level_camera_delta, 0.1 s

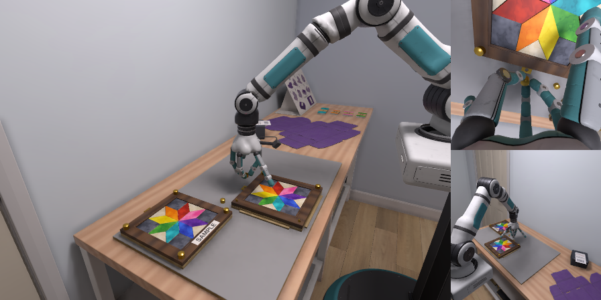R 61 438 803, 0 100 1, -94 0 -35, 14, tips 0 -14 147, 108 -35 133, 8 11 147, -10 14 146, -108 -35 133. Base. Camera 520, -1 40 92, 100 3 0

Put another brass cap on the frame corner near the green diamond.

R480503447500503500496t500502499i500500499m499498499r501499499l499500500 B500500500
